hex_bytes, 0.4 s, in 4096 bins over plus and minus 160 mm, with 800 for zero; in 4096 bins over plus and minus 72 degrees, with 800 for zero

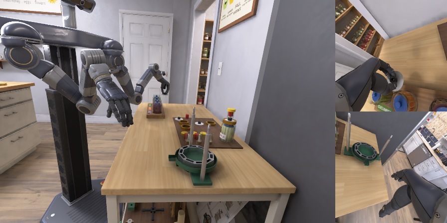R -170 197 552, 0 100 0, 82 0 -57, 96, tips 15 -12 123, 21 106 124, 4 106 125, -13 107 122, -28 104 102. L -13 230 1365, 0 100 0, -78 0 -63, 13, tips 15 -30 124, 24 -59 126, 6 -58 125, -10 -43 56, -22 -42 51. Base. Camera 406, 1 28 96, 100 -5 0

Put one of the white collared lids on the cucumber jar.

8008008008008008000008008008008008008008008008008008008008008008003697AA7A28067FF710FFF800800800800800800800800800800800800800800800800800800
